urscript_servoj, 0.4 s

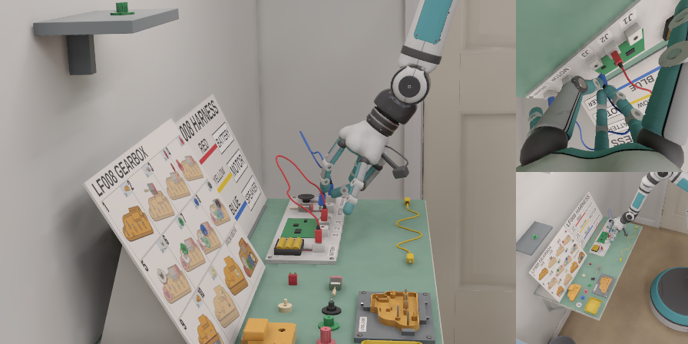R joints 10 52 110 13 -19 -7, 665 -129 78, 58 -18 -80, 76 -23 60, 6, tips 0 -11 147, 113 -37 129, 7 9 147, -7 9 147, -112 -36 129. Torso joints 778. Camera 1033 1455 521, -14 -96 -24, -99 15 -4
servoj([0.1820, 0.9091, 1.9141, 0.2227, -0.3366, -0.1174])
rq_move(245)
set_thumb([0.000, -0.011, 0.147])
set_index([0.113, -0.037, 0.129])
set_middle([0.007, 0.009, 0.147])
set_ring([-0.007, 0.009, 0.147])
set_little([-0.112, -0.036, 0.129])
set_torso([0.778])

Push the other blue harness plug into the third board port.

servoj([0.1786, 0.9038, 1.9168, 0.2413, -0.3010, -0.1311])
rq_move(251)
set_middle([0.002, 0.007, 0.144])
set_ring([-0.002, 0.009, 0.146])
set_little([-0.113, -0.036, 0.129])
